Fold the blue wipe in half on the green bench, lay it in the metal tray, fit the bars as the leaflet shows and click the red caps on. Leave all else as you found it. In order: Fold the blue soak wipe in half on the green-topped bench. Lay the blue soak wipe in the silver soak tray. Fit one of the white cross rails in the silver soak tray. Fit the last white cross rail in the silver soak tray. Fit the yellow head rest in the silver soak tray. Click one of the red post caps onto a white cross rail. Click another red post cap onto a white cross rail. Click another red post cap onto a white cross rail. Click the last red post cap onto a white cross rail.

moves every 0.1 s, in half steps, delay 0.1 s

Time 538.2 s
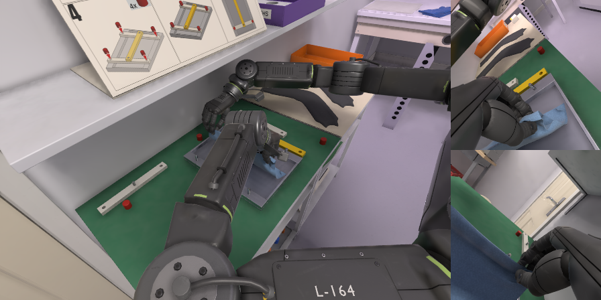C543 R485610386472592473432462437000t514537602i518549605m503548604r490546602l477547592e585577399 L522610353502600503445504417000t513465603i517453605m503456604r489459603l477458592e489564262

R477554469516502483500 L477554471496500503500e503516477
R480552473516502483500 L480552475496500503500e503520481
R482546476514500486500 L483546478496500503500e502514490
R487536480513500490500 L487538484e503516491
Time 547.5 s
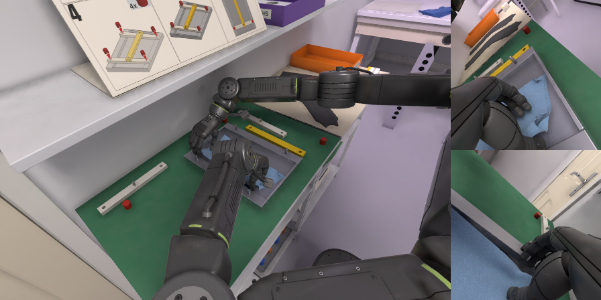C543 R478623380485598486428479434037t512514604i518564605m503565605r489565602l477566591e570575381 L516623347500600500445500416038t513486605i517435606m503435605r490435602l477434592e490569257

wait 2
R506496499 L502498502t499500500
R506492499 L502492502
R506478499 L502478500
R509462503 L500462500500498500500
R522448511502500498500t500501500 L484454500500492502500
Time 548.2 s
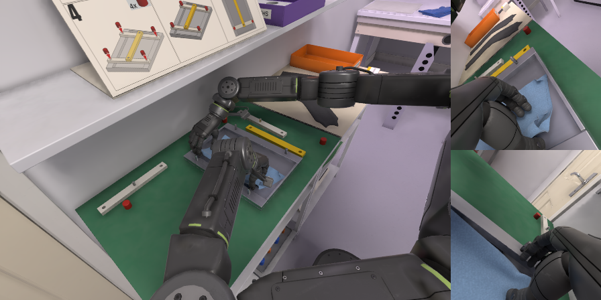C543 R478622380485598486428479434039t512513604i518564605m503565605r489565602l477566591e570575382 L516622347500600500445500417038t512486605i517435606m503435605r490435602l477434592e490569257

R540446524e543480566 L460452502500480502500
R569456544503500495500e567482591 L426466503500466500500t501500500
R594470558505500493500 L396484506500452500500
R610480570507500491500 L374496507500442500500
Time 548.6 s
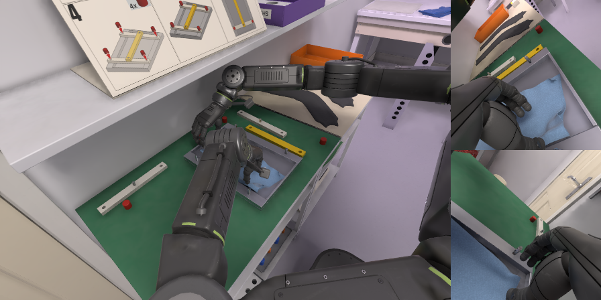C543 R483614383486598488428481433039t512513604i518564605m503565605r489565602l477566591e577572393 L510615347500600500453500412038t512486605i517435606m503435605r490435602l477434592e490566255

R619486577506498489500 L363504507500438502500e500490490
R622488580508498489500 L359506505500436502500
R622488580508498489500e601482561 L357506506500434502500
R622488580508500489500 L357504506500434502500
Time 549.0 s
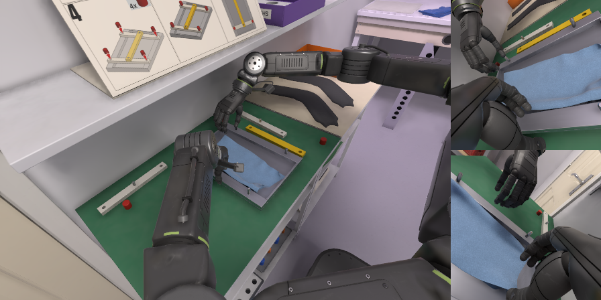C543 R501612396491599492427488433038t512513604i518564605m503565605r489565602l477566591e594571408 L488615349501600500485500401038t513486605i517435606m503435605r490435602l477434592e490565253

R620486581506500489500 L357506506501434504500
R615488577506500489500 L357508506501434504500
R606490571506500489500 L357508506501434504500
R583492556 L357508506500434502500
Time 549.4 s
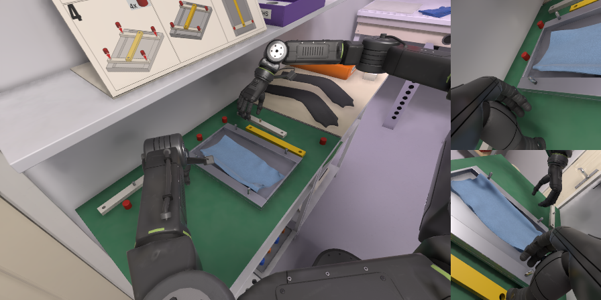C543 R520610409496600497427495432038t512513604i518564605m503565605r489565602l477566591e610568416 L464616350501600500522500402038t513486605i517435606m503435605r490435602l477434592e490564256

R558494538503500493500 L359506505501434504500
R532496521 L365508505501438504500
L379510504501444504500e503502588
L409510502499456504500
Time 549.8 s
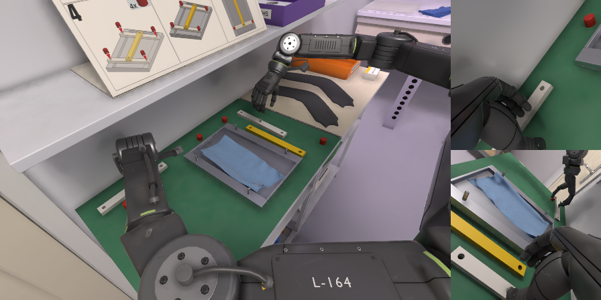C543 R531609417500600499426499432038t512513604i518564605m503565605r489565602l477566591e619567419 L441618351501600500555499417038t513486605i517435606m503435605r490435602l477434592e489565266

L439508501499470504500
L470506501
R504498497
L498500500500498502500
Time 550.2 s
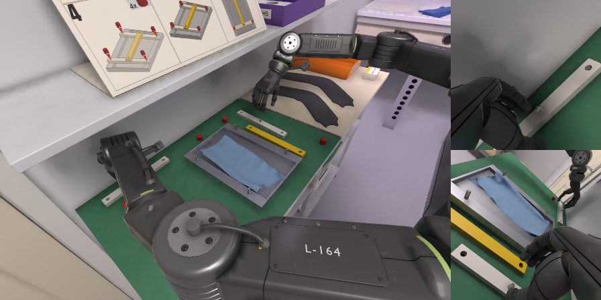C543 R532609417500600499426500432038t512513604i518564605m503565605r489565602l477566591e619567419 L428619351500600499571499430038t513486605i517435606m503435605r490435602l477434592e490565276

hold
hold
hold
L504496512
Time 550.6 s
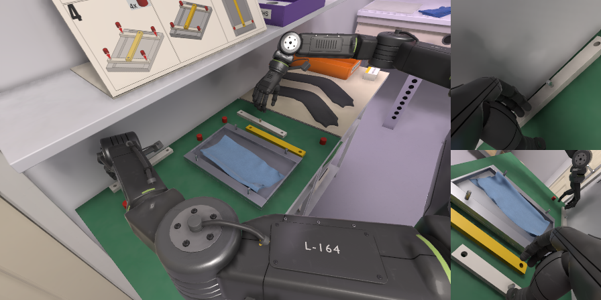C543 R532609417500600499426500432038t512513604i518564605m503565605r489565602l477566591e620567419 L428620352500600499572500430038t513486605i517435606m503435605r490435602l477434592e490566277

L504494528
L507492556
L510494575
L512500575502500500500
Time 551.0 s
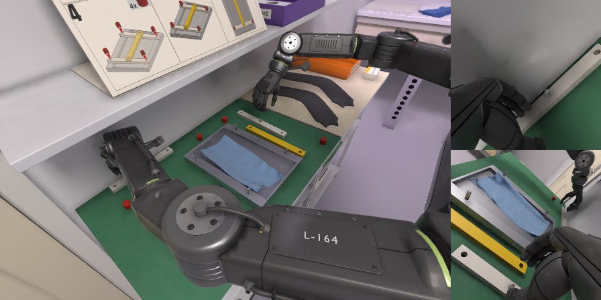C543 R532609417500600499426500432038t512513604i518564605m503565605r489565602l477566591e620567419 L428619357500600499572500430038t513486605i517435606m503435605r490435602l477434592e491566281

L511504557
L506504538m501492501
L502504528m501488501
Lm501484501r500494500
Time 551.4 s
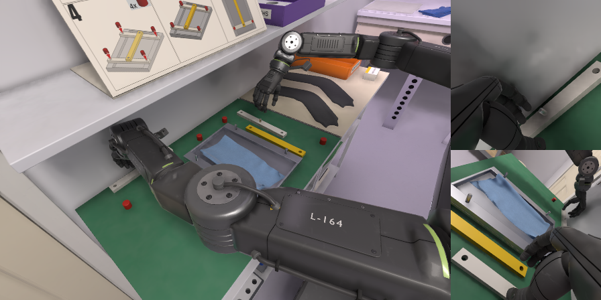C543 R532608416500600500427500432038t512513604i518564605m503565605r489565602l477566591e619567419 L429619363499600502574502432032t513486605i517435606m502447604r489440602l477434592e495567293

Lm501480501r500492500
Lm502477501r501490500
Lm503474501r501489500
L495508509498500500500t500497500i500503500m502474501r501491500l500503500 B500500500
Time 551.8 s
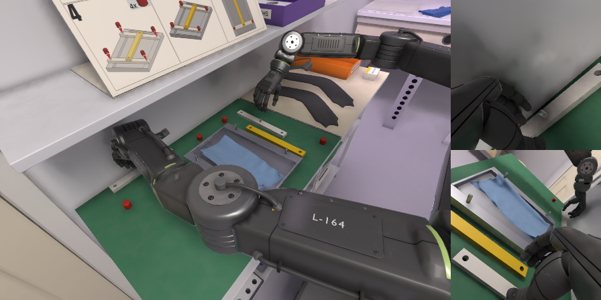C543 R533608415500600500426500432038t512513604i518564605m503565605r489565602l477566591e619567418 L429619363498600503574504433031t513486605i517435606m502449603r489441602l477434592e495568293

Lm502473501
Lm503472501r501492500
Lm504471500
Lm505470500
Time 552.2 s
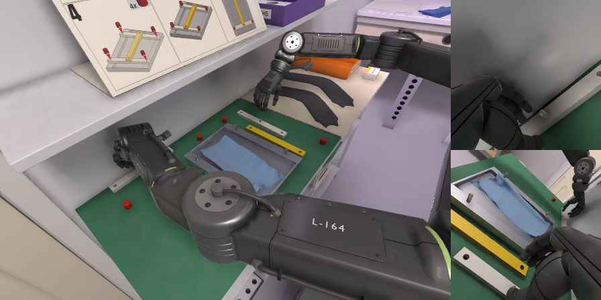C543 R533608416500600500426500432038t512513604i518564605m503565605r489565602l477566591e619567418 L429620363495600506576507435029t513483605i517438606m503446604r490437602l477436592e494568290

L496504513493506493500t499498500i500502500m505472500r500496500l500501500
L497502519493508493500t499503500i500497500m505469498r500493499l500497500
L498502529491510491500r499493499
L498500537489512492500m504470497
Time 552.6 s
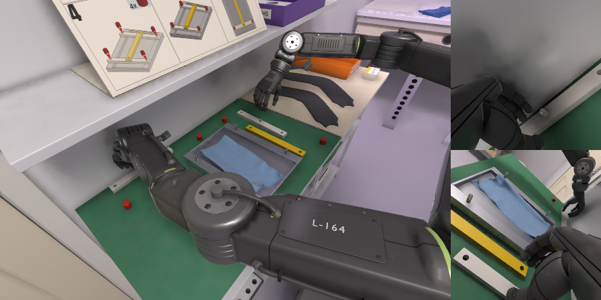C543 R533608416500600500426500432038t512513604i518564605m503565605r489565602l477566591e619567418 L428620363496600506576507435030t512484605i517438606m504444605r491436602l477435592e494568290

L493508507498500498500t500497500i500504500m504474499r499497500l500504500
Lm503475499r499500500
hold
Lt500498500r498502500
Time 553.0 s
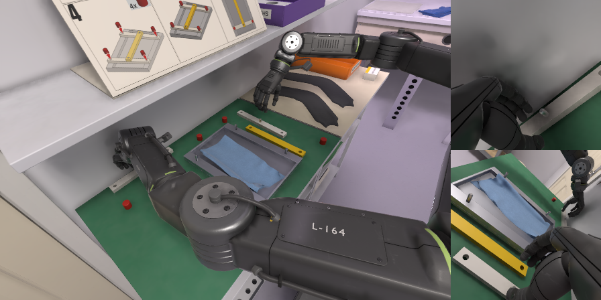C543 R533608416500600500426500432038t512513604i518564605m503565605r489565602l477566591e619567418 L428620363493599508577510437028t512483605i517440606m505444604r490435602l477438592e494568288

Lr499503500
L495504509i500501500m500489502l500502500
L499504506495504495500t500494499i500504499m499497501r500505500
L504504501495504497500t500498500i500502500m499496501
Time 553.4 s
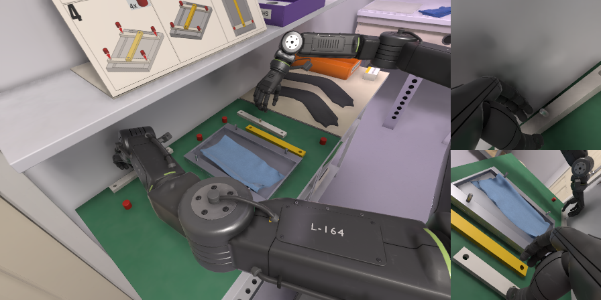C543 R533608416500600500426500432038t512513604i518564605m503565605r489565602l477566591e619567418 L428620363493599508577510436026t512481605i517441606m504445605r489438602l477439592e493568287

L512506496498504500500
L517504495501504504500t500501500m499492501r501502500
L520498501508504513500m500491501
L519494507511506519500
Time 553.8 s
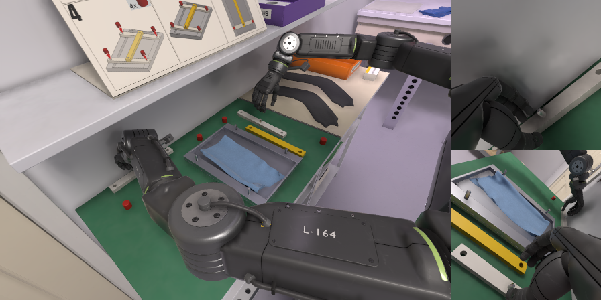C543 R532609417500600499426500432038t512513604i518564605m503565605r489565602l477566591e619567419 L429621364491599508575512435024t512479605i517443606m503443605r489442602l477440592e492568284

L514494512513506520500m500496500
L510498515515506518500m500501500
L505500517512504514500m500503500
L500502516512504512500m500504500
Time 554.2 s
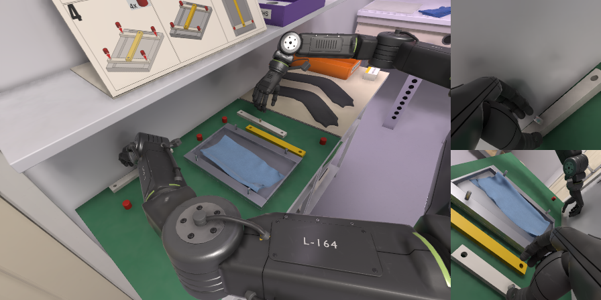C543 R532609417500600499426500432038t512513604i518564605m503565605r489565602l477566591e619567419 L430620366481597516572525435026t512479604i517443606m503439606r490442602l477440592e491568279

L496500515509502509500
L496500513507502507500
hold
hold
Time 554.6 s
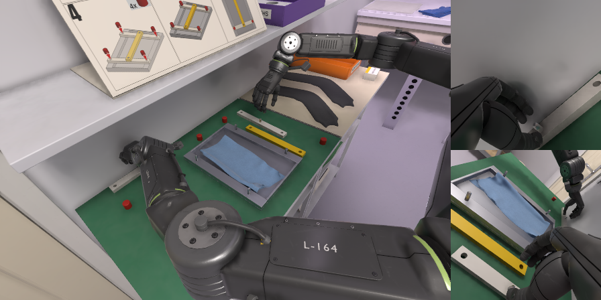C543 R532609416500600499426500432038t512513604i518564605m503565605r489565602l477566591e619567419 L429620368476595522569533436022t512479604i517443606m503447605r490442602l477440592e491570279

Lm501494500
hold
Lm501492501
Lm501490502
L505502503500502500500m501489502
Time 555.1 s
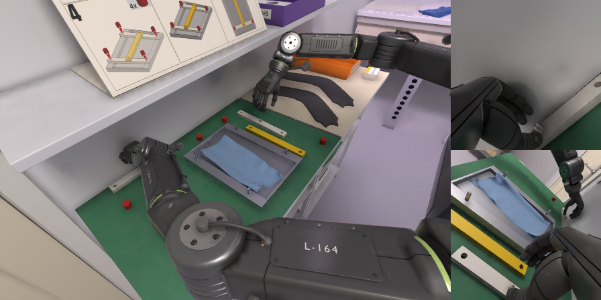C543 R532609416500600499426500432038t512513604i518564605m503565605r489565602l477566591e619567418 L429620368475594523569534436021t512479604i517443606m503449604r490442602l477440592e492571279

L506504501503502504500m501488502
L510506500505500503500m501487502
L512508498505500505500m501487501
L510512498m501489501e501506496
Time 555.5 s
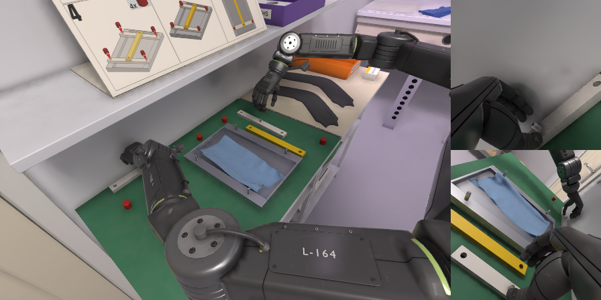C543 R532609417500600499426500432038t512513604i518564605m503565605r489565602l477566591e619567418 L430621368472593525569537438024t512479604i517443606m504442605r490442602l477440592e491572277

L508516499
L506520499m500495500
L504520499m500497500
L502516500
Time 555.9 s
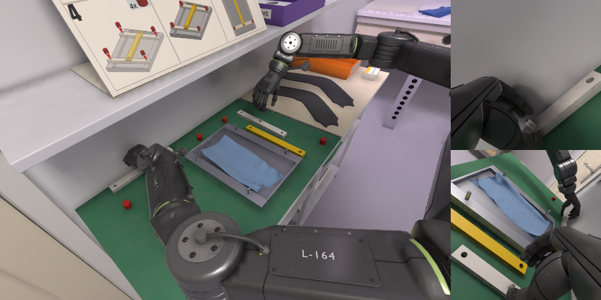C543 R532609417500600499426500432038t512513604i518564605m503565605r489565602l477566591e619567419 L431624368471592526568539438027t512479604i517443606m504436605r490442602l477440592e491574276

hold
Lm499499501
Lm499500501
Lm499501501
Lm500503500
Lm500504500
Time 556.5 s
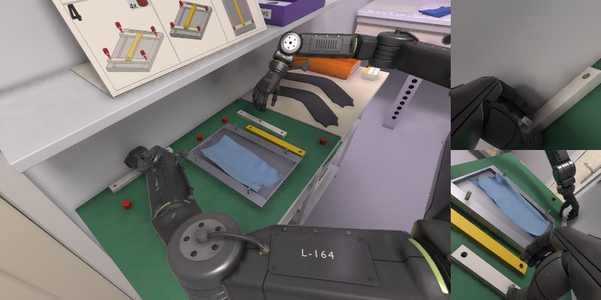C543 R532609417500600499426500432038t512513604i518564605m503565605r489565602l477566591e619567419 L431625368471592526568538438027t512479604i517443606m503437606r490442602l477440592e492574277

L503500493498500498500m500504499
L507500491497498496500m500503499
L510498486495498495500
L514498484495498493500t500501501
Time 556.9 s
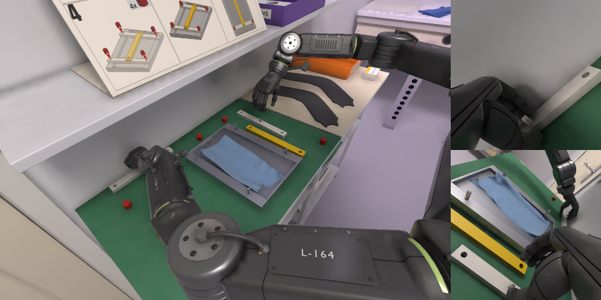C543 R532609417500600499426500432038t512513604i518564605m503565605r489565602l477566591e619567419 L431625367472593525569537437023t513478604i517443606m503441605r490442602l477440592e492574276

L517496481495500493500
L521496479495500495500
L523498478495500495500t500501500m500501500
L523498480
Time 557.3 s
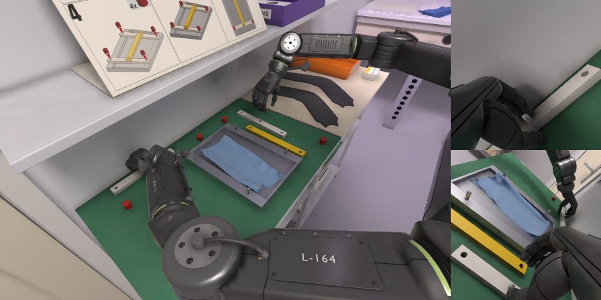C543 R532609417500600499426500432038t512513604i518564605m503565605r489565602l477566591e619567419 L433625365475594522570533437024t513479605i517442606m503442605r490442602l477440592e491572273

L520498483497500494500
L516498485497500496500
L511498490
hold
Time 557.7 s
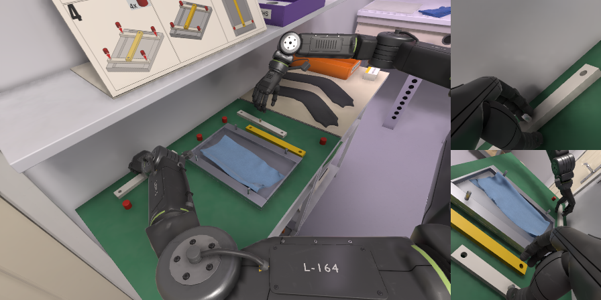C543 R532609417500600499426500432038t512513604i518564605m503565605r489565602l477566591e619567419 L436625362478595520571530436024t513479605i517442606m503442605r490442602l477440592e490572270

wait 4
L502498498
L501498496
hold
hold
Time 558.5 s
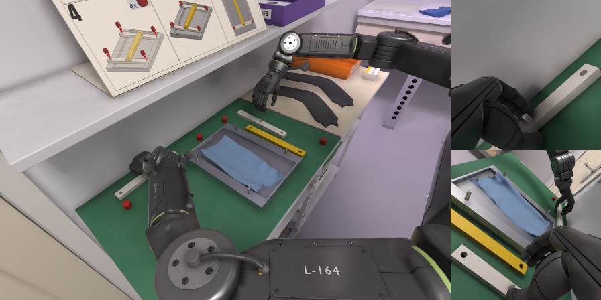C543 R532609417500600499426500432038t512513604i518564605m503565605r489565602l477566591e619567419 L437625361478596520571529436024t513479605i517442606m503442605r490442602l477440592e490572269

hold
L500494500495500495500t500503500i501497499m500497500r500496500l500497500
L496490503493500491500t500507500i501492499m500493500r500493500l500493500
L493484505488498486500i500492500
L491482507483498482500i500495500
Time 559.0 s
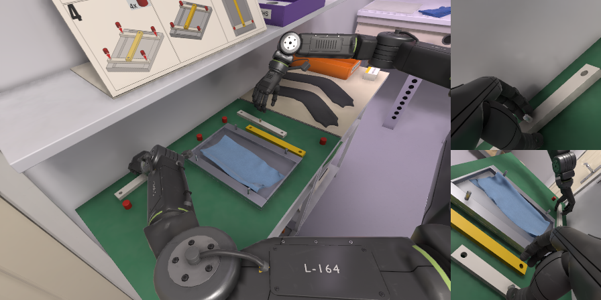C543 R532609417500600499426500432038t512513604i518564605m503565605r489565602l477566591e619567419 L437624361480596518572527436029t513482605i518440605m503440605r490439602l477437592e490571270

L489478508481500479500
L489476510478502477500i500501500
L489478510480504477500
L493480509483504480500
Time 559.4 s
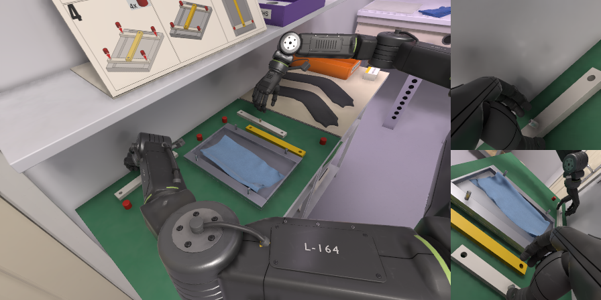C543 R532609417500600499426500432038t512513604i518564605m503565605r489565602l477566591e619567419 L435622362491599508574512434038t513486605i518435605m503435605r490435602l477433592e491567277

Le509488547
hold
hold
hold
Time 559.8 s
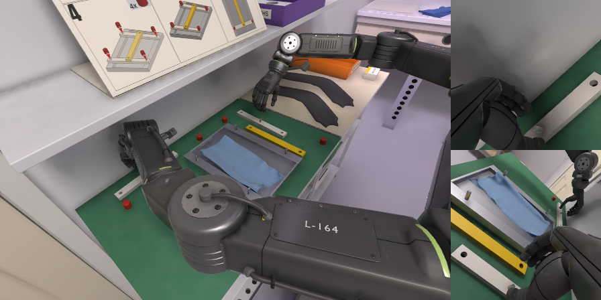C543 R532609417500600499426500432038t512513604i518564605m503565605r489565602l477566591e619567419 L434620363500600500573500432038t513486605i518436605m503435605r490435602l477433592e492565285

L502498498500500500500
hold
hold
hold
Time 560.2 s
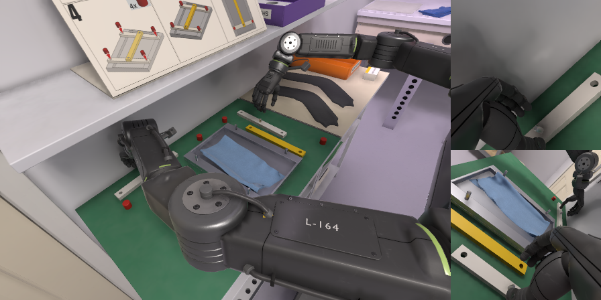C543 R532609417500600499426500432038t512513604i518564605m503565605r489565602l477566591e619567419 L434620363500600500573500432038t513486605i518436605m503435605r490435602l477433592e492564285

L504504497t500494500i500505500m500505500r500505500l500505500
L504510497
L504522497i500505500m500505500l500505500
L504532497t500495500i500505500m500505500r500505500l500505500
L504536497t500495500i500505500m500505500r500505500l500505500
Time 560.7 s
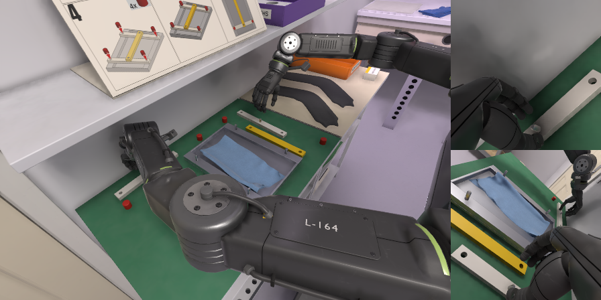C543 R532609417500600499426500432038t512513604i518564605m503565605r489565602l477566591e619567419 L434622363500600500573500432027t513481605i518441605m503440605r490440602l477438592e492565285

L504534497t500495500i500505500m500505500l500505500
L504522497t500495500i500505500m500505500r500505500l500505500
Lt500499500i500501500m500501500r500506500l500506500
Lt500494498i500503499m500501499r500503500
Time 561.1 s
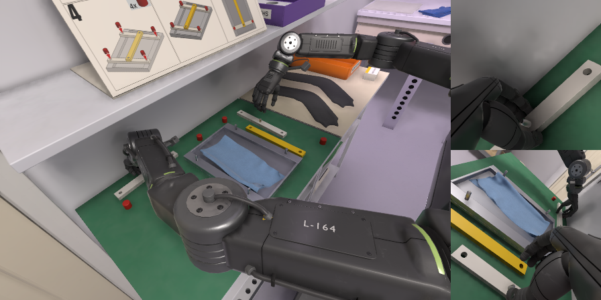C543 R532609417500600499426500432038t512513604i518564605m503565605r489565602l477566591e619567419 L434627363500600500573500432021t513478605i518445606m503445606r490445602l477445592e493568286

Lt501489497i499505499m500502499r500501500
Li499505499r500502499
Lm500503499
Li500506498
Lr500502499
hold
L504502497
L510496500
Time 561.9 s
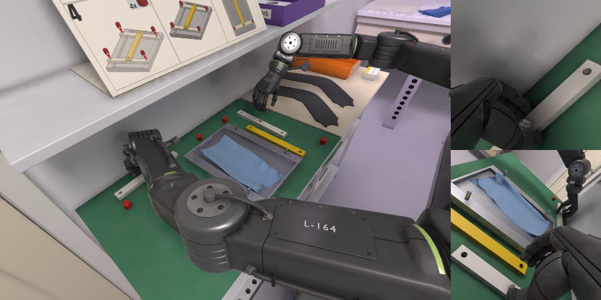C543 R532609417500600499426500432038t512513604i518564605m503565605r489565602l477566591e619567419 L434627363500600500573500432020t513477605i518445605m503445605r489446602l477448592e493568286

L521484507
L539466516
L554446524
L567432528500502500500
